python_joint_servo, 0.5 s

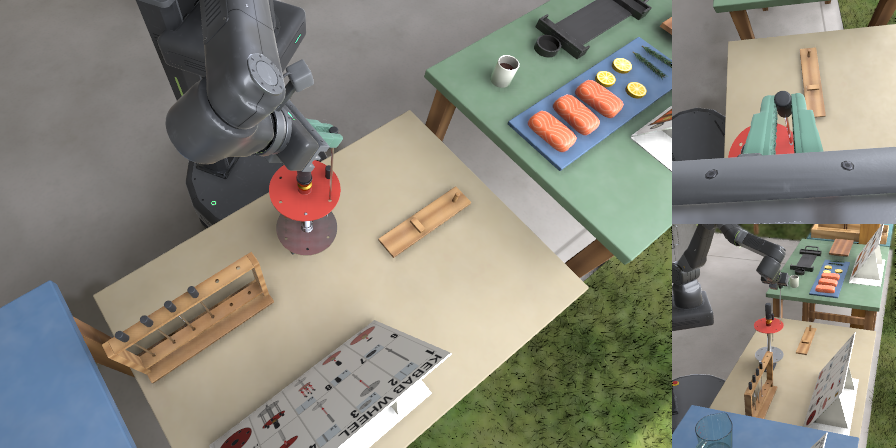R joints 58 45 50 45 105 69, 441 -412 450, 40 64 -66, 84 -54 -1, 12. Torso joints 527. Base. Camera 587 -812 1000, -13 43 -89, 93 36 3
arm.servo_j([1.013, 0.793, 0.865, 0.781, 1.839, 1.207])
arm.gripper.move(0.012)
torso.move(0.527)
base.move(0.000, 0.000, 0.000)

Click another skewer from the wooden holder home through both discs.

arm.servo_j([1.011, 0.871, 0.952, 0.757, 1.719, 1.092])
arm.gripper.move(0.000)
